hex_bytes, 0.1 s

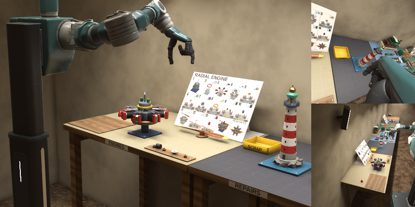R 104 235 1820, 3 100 -4, 100 -3 3, 44, tips 15 7 125, 15 89 126, 6 43 74, -10 40 66, -21 39 59. Base. Camera 1433, 0 22 98, 100 0 0

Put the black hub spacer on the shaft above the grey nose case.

7FF75483782677F98EAA27FD8148038017B87FF800800800800800800800800800800800800
